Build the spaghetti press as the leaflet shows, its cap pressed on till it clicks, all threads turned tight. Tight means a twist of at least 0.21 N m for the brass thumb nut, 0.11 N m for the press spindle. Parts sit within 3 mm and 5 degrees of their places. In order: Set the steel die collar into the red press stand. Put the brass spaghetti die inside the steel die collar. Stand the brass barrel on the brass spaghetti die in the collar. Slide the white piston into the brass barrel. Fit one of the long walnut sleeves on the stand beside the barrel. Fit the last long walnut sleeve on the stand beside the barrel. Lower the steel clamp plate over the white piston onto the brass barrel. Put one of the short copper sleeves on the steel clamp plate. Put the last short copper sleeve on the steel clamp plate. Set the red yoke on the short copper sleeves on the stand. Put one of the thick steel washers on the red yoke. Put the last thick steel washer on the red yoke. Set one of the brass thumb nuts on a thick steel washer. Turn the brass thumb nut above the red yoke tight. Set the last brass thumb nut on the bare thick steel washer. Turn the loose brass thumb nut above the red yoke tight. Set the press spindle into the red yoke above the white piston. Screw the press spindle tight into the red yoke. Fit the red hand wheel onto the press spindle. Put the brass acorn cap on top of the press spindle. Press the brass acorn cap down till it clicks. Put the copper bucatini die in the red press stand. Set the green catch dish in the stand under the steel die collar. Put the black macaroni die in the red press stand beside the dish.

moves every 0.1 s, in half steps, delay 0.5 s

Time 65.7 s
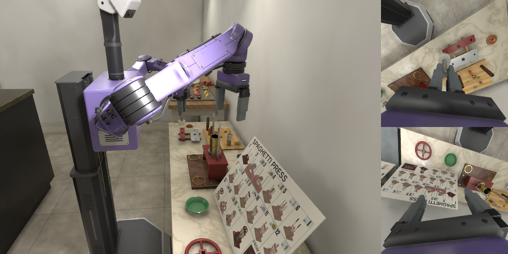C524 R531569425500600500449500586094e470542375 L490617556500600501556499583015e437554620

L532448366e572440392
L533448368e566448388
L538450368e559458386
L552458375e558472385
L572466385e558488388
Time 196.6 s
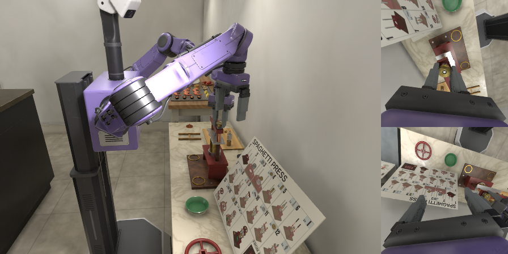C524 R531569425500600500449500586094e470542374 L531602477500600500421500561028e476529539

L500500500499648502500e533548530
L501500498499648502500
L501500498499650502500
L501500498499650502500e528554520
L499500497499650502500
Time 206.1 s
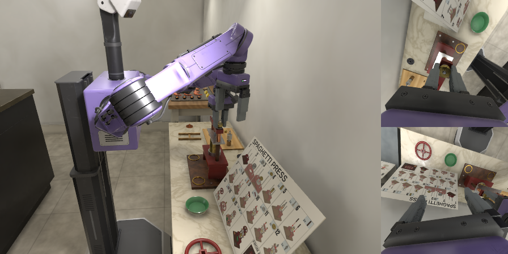C524 R531569425500600500449500586094e470542374 L531602477500600500405500470027e495574549

L499498502500356500500e494442513
L502498501500354500500
L502498501499352502500
L502500501500354500500e489444503
L500500500500352500500
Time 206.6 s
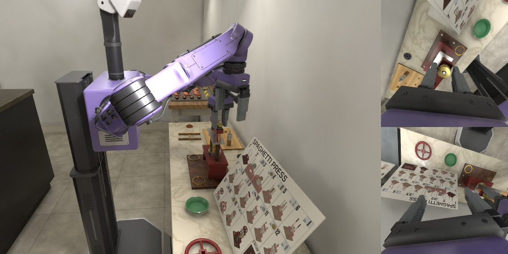C524 R531569425500600500449500586094e470542374 L530603477500600500427500432038e495570550

L499500502500354500500e487448499
L500498500500352500500
L500498500500354500500e483452497
L500498500500354500500
L500500500500354500500
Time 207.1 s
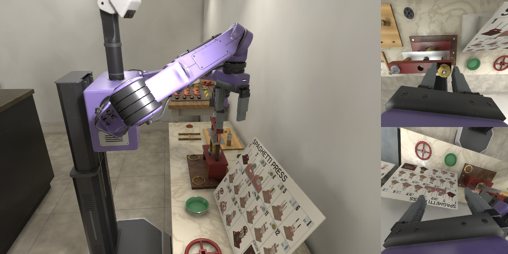C524 R531569425500600500449500586094e470542375 L530603477500600500518500402038e493558552

L499500502500352500500e477450488
L499500502500352500500
L500498500500352500500e475456484
L500498500500354500500
L500498500500358500500
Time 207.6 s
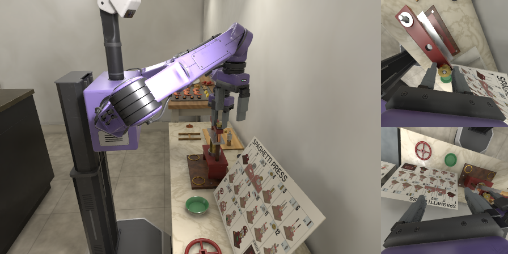C524 R531569425500600500449500586094e470542374 L530603477500600500593500462038e489548550

L500500500500376500500e475464480
L500498500500406500462
L500500500500472500500
L498500499500536500500
L498500499500586500500e519528519
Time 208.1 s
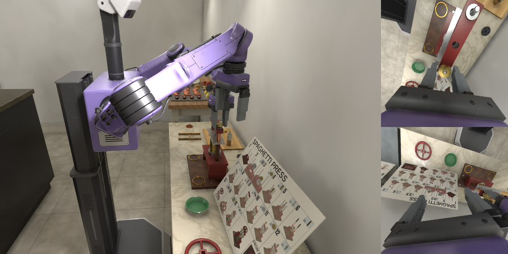C524 R531569425500600500449500586094e470542375 L530603477500600500587500549038e484538547

L498500499500608500500
L498500499500616500500
L498500499499614502500
L498500499499598502500e520536517
L498500499499582502500
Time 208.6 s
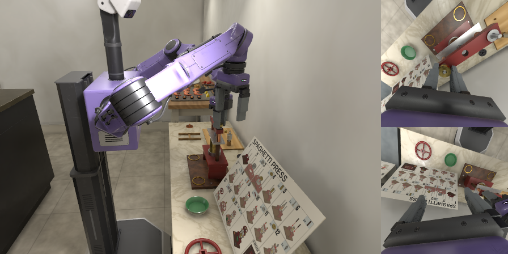C524 R531569425500600500449500586094e470542375 L531602477500600500577500564029e483536545

L498500499499566502500
L498500499499560502500
L498500499499556502500
L498500499500556500500
L498500499500556500500e510524506
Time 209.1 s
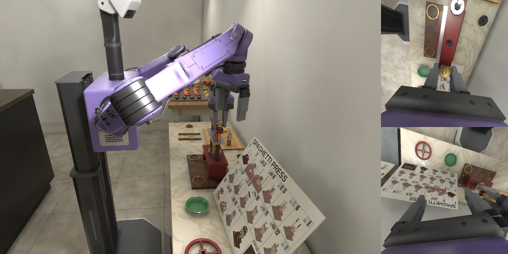C524 R531569425500600500449500586094e470542375 L531602477500600500600500499029e487543549

L498500499500556500500
L498500499500556500500
L498500499500556500500
L498500499500556500500
L498500499500556500500
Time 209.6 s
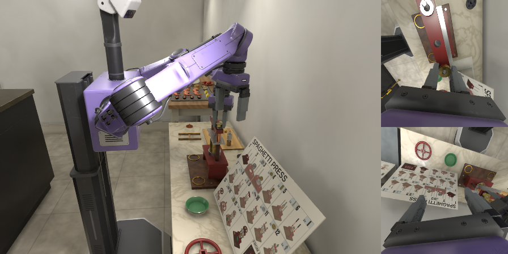C524 R531569425500600500449500586094e470542375 L531603477500600500592500460029e489547550

L498500499500556500500e510524504
L498500499500556500500
L498500499500554500500
L498500499500554500500
L498500499500554500500
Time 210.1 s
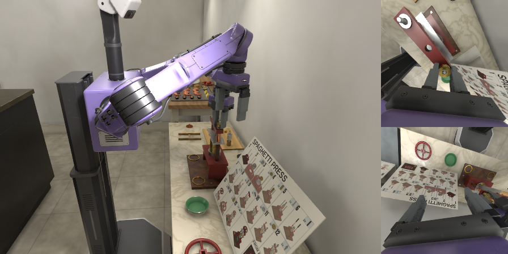C524 R531569425500600500449500586094e470542375 L531603477500600500570500429029e490551551

L498500499500556500500e507524500
L498500499500556500500
L498498499500556500500
L498498499500556500500
L498498499500556500500
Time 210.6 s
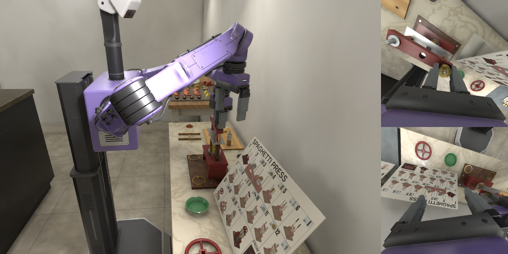C524 R531569425500600500449500586094e470542375 L531603477500600500539500408029e492555552

L498498499500556500500e507524497
L498498499500554500500
L498498499500554500500
L498498499500554500500
L498498499500556500500
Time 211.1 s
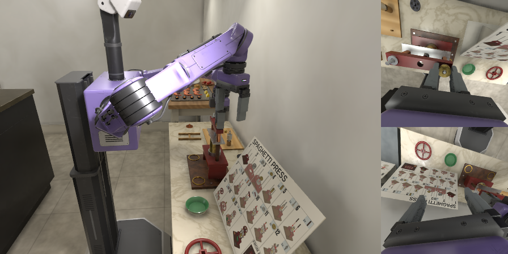C524 R531569425500600500449500586094e470542375 L531603477500600500501500400029e493559552

L498498499500556500500e505522492
L498498499500556500500
L498498499500556500500
L498498499500556500500
L498498499500556500500
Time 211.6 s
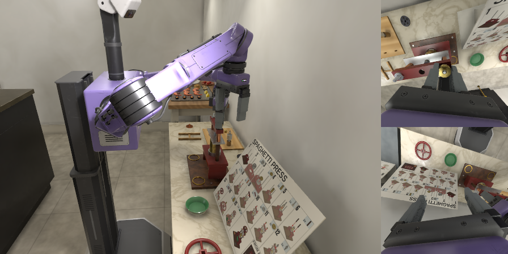C524 R531569425500600500449500586094e470542375 L531603477500600500465500406029e494563552

L498498499500556500500e504524490
L498498499500556500500
L498498499500556500500
L498498499500554500500
L498498499500546500500
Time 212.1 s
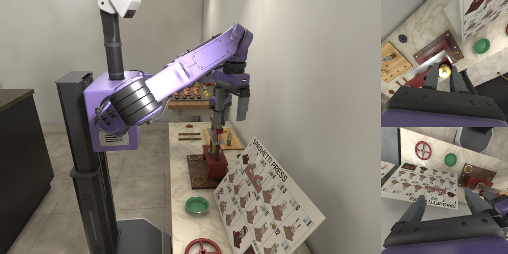C524 R531569425500600500449500586094e470542375 L531603477500600500432500426029e494567551

L498498499500536500500
L498498499500526500500
L498500499500522500500
L498500499500520500500
L498500499500520500500
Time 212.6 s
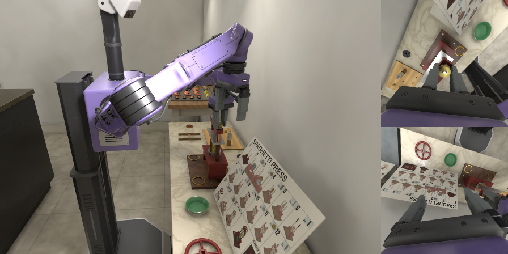C524 R531569425500600500449500586094e470542375 L531603477500600500410500457029e495571550

L498500499500530500500e500514496
L498500499500540500500
L498500499500550500500
L497500501500554500500e501522491
L499500502500556500500
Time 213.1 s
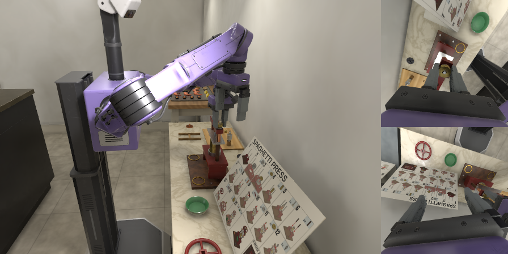C524 R531569425500600500449500586094e470542375 L531603477500600500405500470028e495572549

L499500502500554500500
L500500500500486500500
hold
hold
hold
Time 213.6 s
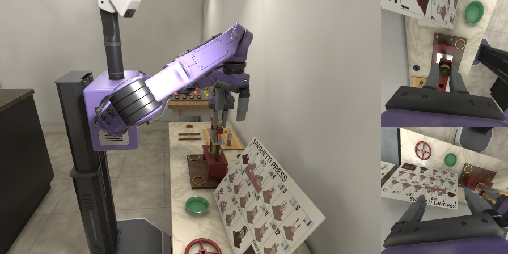C524 R531569425500600500449500586094e470542374 L531603477500600500400500500027e495576548

hold
L499500502500512500500
L499500502500526500500
L499500502500528500500
hold
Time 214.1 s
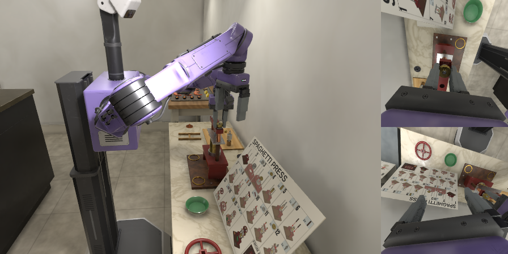C524 R531569425500600500449500586094e470542375 L531603477500600500400500495027e495575548

R499500502
L499500502500506500500
hold
hold
L499500502500504500511
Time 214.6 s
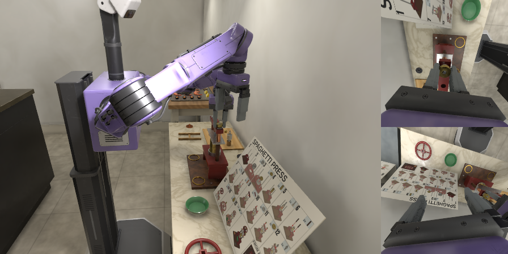C524 R531569425500600500449500586094e470542375 L531603477500600500400500505027e495576548

hold
hold
hold
L500490500
L500476500
L500452504e498470499
